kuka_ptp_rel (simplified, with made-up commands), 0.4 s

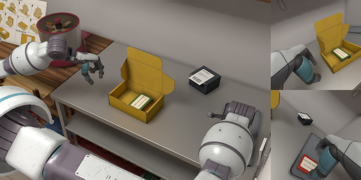R joints 64 73 -43 88 76 -51 -4, 742 -588 108, 2 -6 -100, 98 22 1, 87, tips 21 4 153, 30 112 155, 6 111 155. L joints 58 41 -40 129 34 -85 58, 629 82 139, 2 -24 -97, -100 6 -4, 22, tips 22 -29 153, 22 -88 155, 8 -54 93. Torso joints 473. Base. Camera -144 -808 1085, 58 48 -66, 63 -78 -2

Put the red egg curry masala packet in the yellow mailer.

R: PTP_REL {A1 -3.19, A2 -2.59, A3 -0.85, A4 -2.66, A5 -2.46, A6 4.39, A7 0.13}
R: GRIP(87.0)
L: PTP_REL {A1 -0.04, A2 0.06, A3 0.04, A4 0.10, A5 0.01, A6 0.00, A7 0.03}
L: GRIP(21.9)
